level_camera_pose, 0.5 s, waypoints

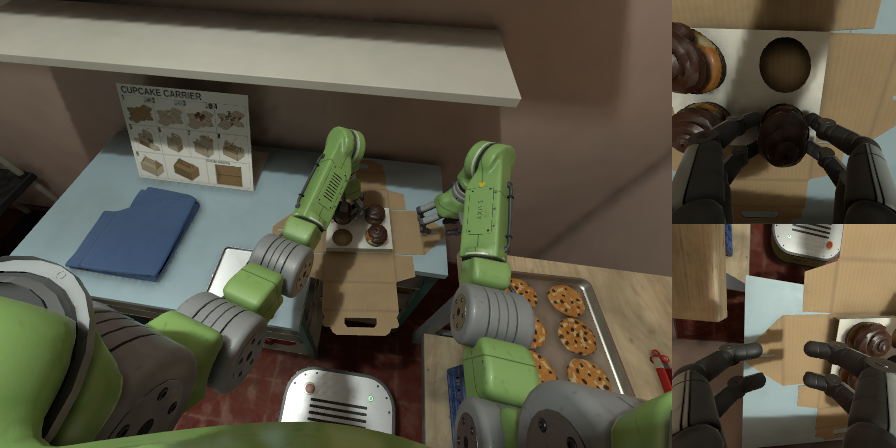R 275 658 410, -14 99 0, -99 -14 0, 40, tips 18 -28 130, 18 28 131, -18 28 130, -18 -28 130. L 20 695 495, 0 100 -1, -100 0 2, 47, tips 19 31 146, 18 -32 146, -18 -32 146, -18 32 146. Base. Head 8 57. Camera 751, 0 84 54, 100 0 0
R569664352486599500401486500040t500500500i500500500m500500500r500500500 L505674374500600499400500502047t500500500i500500500m500500500r500500500 B500500500 E500500

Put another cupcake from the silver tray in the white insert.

Ri500501500 L505677374500600499400500502032t500498500i500504500m500504500r500497499
